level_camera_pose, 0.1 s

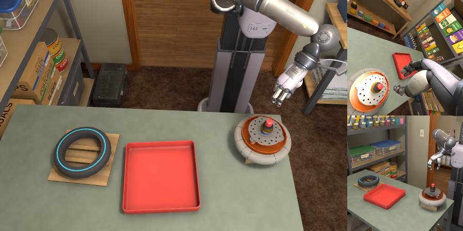R 329 670 541, 0 100 0, -81 0 -58, 33, tips 12 17 104, 20 62 105, 5 62 105, -9 34 56. Base. Camera 984, 0 81 58, 100 0 0
R582667385500600500419500442033t500500500i500500500m500500500r500500500 B500500500

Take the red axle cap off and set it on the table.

R582668385500600500419500442033t500501500
